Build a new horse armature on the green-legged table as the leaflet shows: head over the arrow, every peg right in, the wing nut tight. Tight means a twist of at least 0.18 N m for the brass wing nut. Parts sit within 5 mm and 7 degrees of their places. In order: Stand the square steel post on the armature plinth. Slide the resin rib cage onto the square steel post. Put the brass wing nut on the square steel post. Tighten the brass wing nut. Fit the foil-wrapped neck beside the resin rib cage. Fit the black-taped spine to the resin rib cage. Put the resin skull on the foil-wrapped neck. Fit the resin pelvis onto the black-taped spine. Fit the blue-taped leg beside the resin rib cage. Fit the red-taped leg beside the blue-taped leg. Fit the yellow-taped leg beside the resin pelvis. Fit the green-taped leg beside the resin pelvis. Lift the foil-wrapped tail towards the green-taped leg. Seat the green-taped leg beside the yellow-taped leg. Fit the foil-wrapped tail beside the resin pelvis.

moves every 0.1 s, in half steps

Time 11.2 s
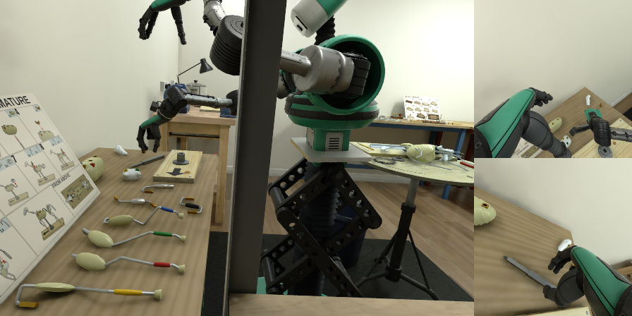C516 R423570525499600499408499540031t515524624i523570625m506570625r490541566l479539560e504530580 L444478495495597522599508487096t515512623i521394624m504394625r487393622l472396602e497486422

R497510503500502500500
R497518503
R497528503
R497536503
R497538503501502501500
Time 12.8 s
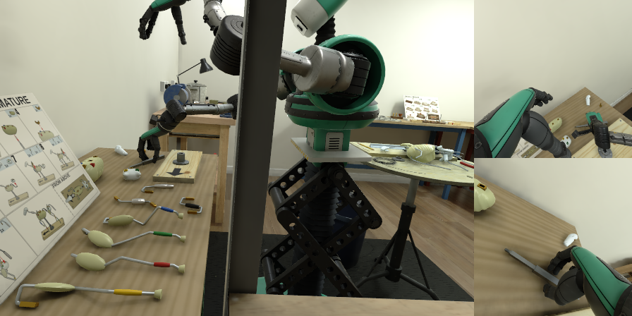C516 R423581525498600500409498542025t515526624i523567625m506566625r490541566l479539560e506534578 L444478495495597522599508487096t515512623i521394624m504394625r487393622l472396602e497486422

Rt500504500i500497500m500496500
Ri500497500m500496500
Rt500504500i500497500m500496500
Rt500504500i500497500m500496500
Rt500504500i500497500m500496500
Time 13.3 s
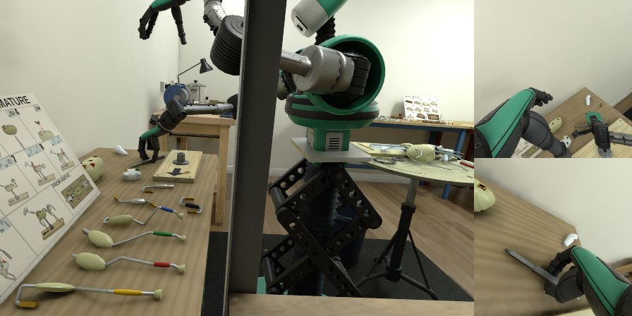C516 R423581525498600500409498542016t515530624i523563625m506560625r490541566l479539560e506534578 L444478495495597522599508487096t515512623i521394624m504394625r487393622l472396602e497486422

Rt500504500i500497500m500496500
Rt500504500i500497500m500496500
Rt500505500i500497500m500501500
R499506501t500503500i500497501
Rt500500499i500496501
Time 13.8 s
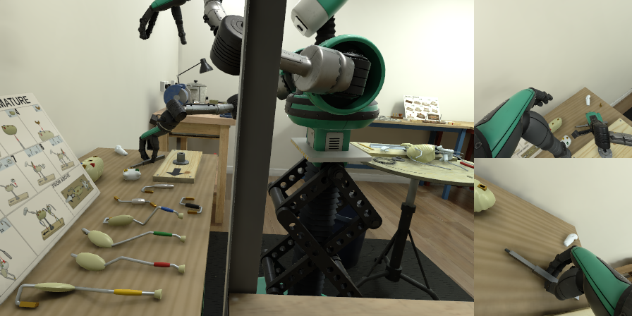C516 R423580525498600500409498542011t515533625i523559625m506559625r490541566l479539560e506534578 L444478495495597522599508487096t515512623i521394624m504394625r487393622l472396602e497486422

Ri500498500
Rt501510497i500497498m500496498l500500499
Rt502519495i499494497m500492497r500500497l500500497
Rt502524492i498491496m500490496l501500497
Ri498490496
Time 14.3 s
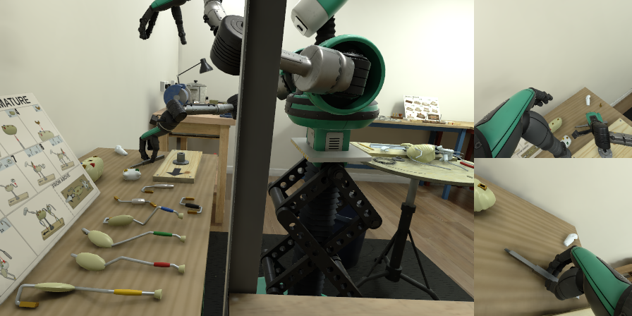C516 R423581525498600500409498542008t515536624i523558625m507558625r490541563l479539557e506534578 L444478495495597522599508487096t515512623i521394624m504394625r487393622l472396602e497486422

Rr500500497l501501497
hold
Rr500500497
Rr500500497l500500498
hold
R497502503
R497498503m499490495r499501498l500501498
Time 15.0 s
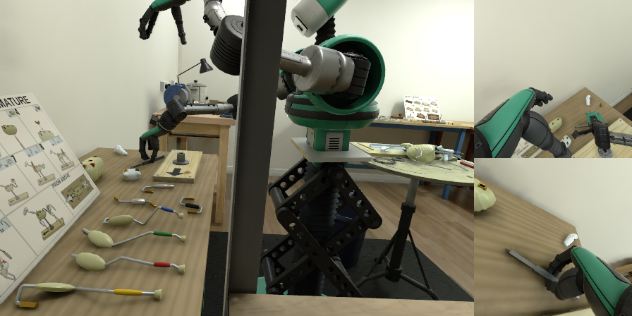C516 R423581525498600500409498542007t515536624i524558625m507558625r491540559l479540553e506534578 L444478495495597522599508487096t515512623i521394624m504394625r487393622l472396602e497486422

R497486503
R499470501497498500500
R504456502493498501500r500501499l500501499e496484514
R513450502489496502500e504484526
R521452503479496503500
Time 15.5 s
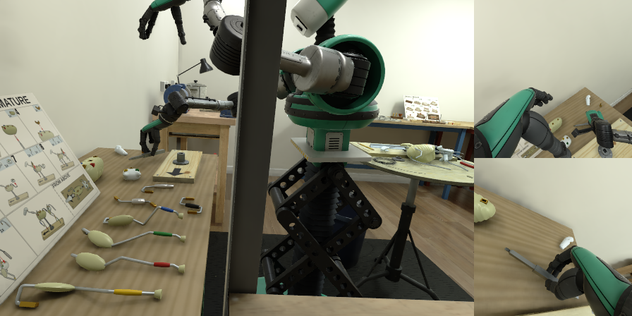C516 R424572525497600496409499541007t515536624i524558625m507558625r490542557l478542551e506531582 L444478495495597522599508487096t515512623i521394624m504394625r487393622l472396602e497486422

R528460504469494504500t502520492r500501499
R537470505464492505500
R539472505463492506500
R539472505461492508500
R538472504460492506500
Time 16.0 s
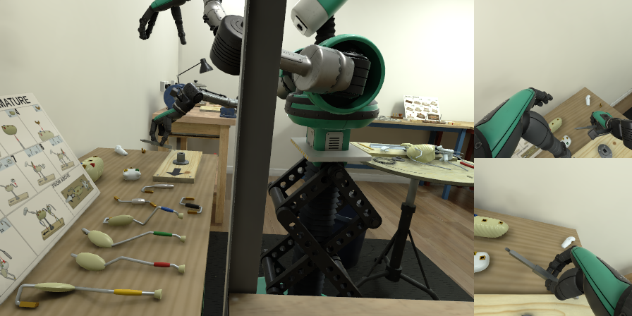C516 R434563524492594467406505534007t515536624i524558625m507558625r490543556l478542551e517533597 L444478495495597522599508487096t515512623i521394624m504394625r487393622l472396602e497486421

R537472505460490506500
R534472505460490506500
R531472505461492505500
R530472503461492505500e544488541
R528472502460492506500e545484538
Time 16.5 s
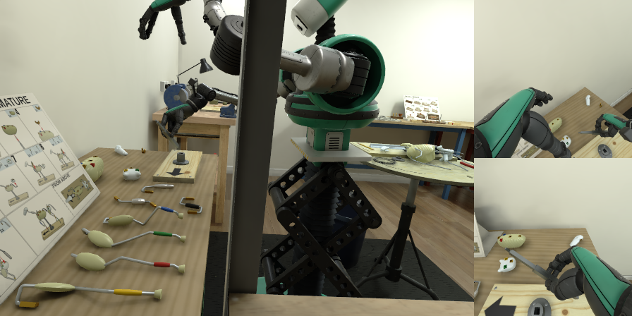C516 R443555523491577437403508524007t515536624i524558625m507558625r490543556l478542551e530531609 L444478495495597522599508487096t515512623i521394624m504394625r487393622l472396602e497486421

R528474502460490506500
R527472503461490508500
R524476503461492508500t503519493
R521480500460492506500
R517486498461490505500
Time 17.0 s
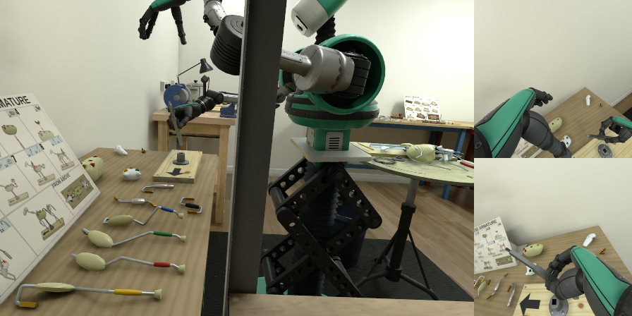C516 R450547521493551414401508513007t516536624i524558625m507558625r490543556l478542551e541527617 L444478495495597522599508487096t515512623i521394624m504394625r487393622l472396602e497486421

R511492498463490506500
R506496497463492506500
R504500496463492506500e516536488
R503500492460492506500
R503504492463492506500
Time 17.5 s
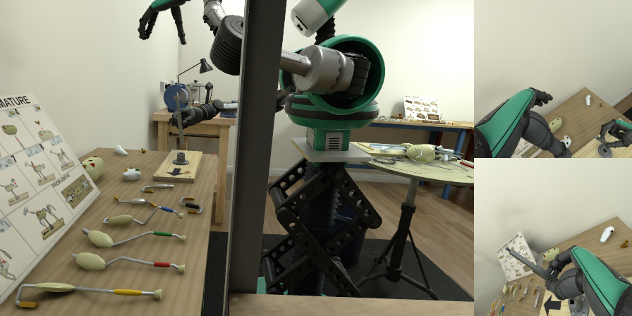C516 R453543518498520402400505503007t516536624i524558625m507558625r490543556l478542551e546533615 L444478495495597522599508487096t515512623i521394624m504394625r487393622l472396602e497486421

R503506495466492507500
R503514497473494506500
R502522496481496503500
R499524499491498502500
R499522501
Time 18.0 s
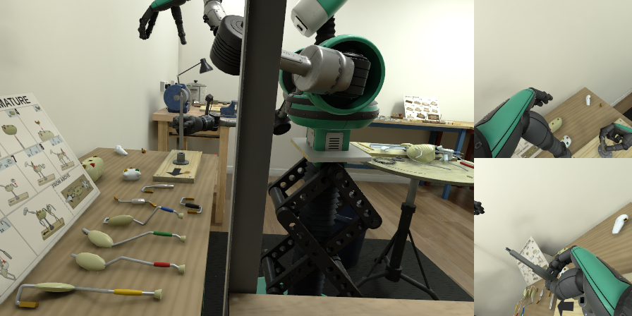C516 R455545516503500400400500497007t516536624i524558625m507558624r490543556l478542551e554552601 L444478495495597522599508487096t515512623i521394624m504394625r487393622l472396602e497486422

R498516504
R499510501
R499504501499500499500
hold
hold
